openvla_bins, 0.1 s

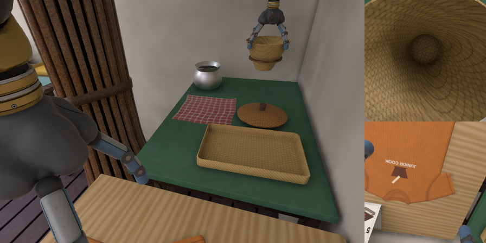R -157 132 297, 5 84 54, 80 -36 49, 195, tips 0 -110 179, 146 0 157, 0 109 179, -146 0 157. L 474 -430 1147, 6 84 54, -90 28 -33, 195, tips 0 124 169, 126 1 168, 0 -124 169, -124 1 169. Base. Camera 565, -6 -84 -54

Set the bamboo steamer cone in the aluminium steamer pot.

128 128 128 128 128 128 255 128 128 128 128 128 128 128 128 128 128 128 128 119 122 128 128 128 128 255 128 128 128 128 128 128 128 128 128 128 128 128 128 128 128
